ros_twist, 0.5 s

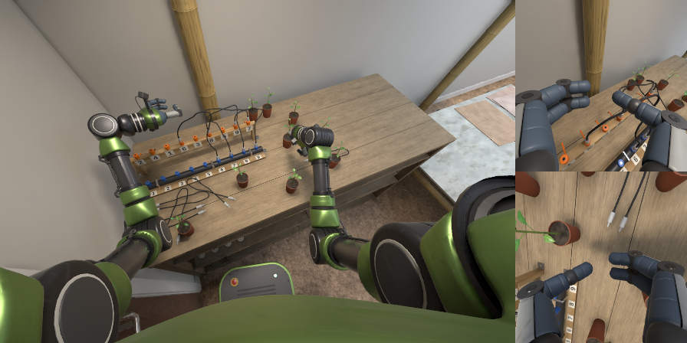R 627 -265 991, 27 -13 -96, -85 -50 -17, 21, tips 0 -20 129, 12 18 130, -12 18 130. L 728 234 1203, 88 -36 -31, -38 -93 0, 28, tips 0 23 129, 12 -22 131, -12 -22 130. Base. Camera 101 -8 1707, 50 -7 -86, -13 -99 0

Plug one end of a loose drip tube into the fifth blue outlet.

right_twist: {linear: {x: -0.002, y: -0.137, z: -0.095}, angular: {x: 0.41, y: 0.55, z: -0.70}}
right_gripper: {position: 0.020}
right_thumb: {thumb_x: 0.000, thumb_y: 0.000, thumb_z: 0.000}
right_index: {index_x: 0.000, index_y: 0.000, index_z: 0.000}
right_middle: {middle_x: 0.000, middle_y: 0.000, middle_z: 0.000}
left_twist: {linear: {x: 0.000, y: -0.001, z: 0.000}, angular: {x: 0.00, y: 0.00, z: 0.00}}
left_gripper: {position: 0.028}
left_thumb: {thumb_x: 0.000, thumb_y: 0.000, thumb_z: 0.000}
left_index: {index_x: 0.000, index_y: 0.000, index_z: 0.000}
left_middle: {middle_x: 0.000, middle_y: 0.000, middle_z: 0.000}
cmd_vel: {linear: {x: 0.000, y: 0.000}, angular: {z: 0.000}}
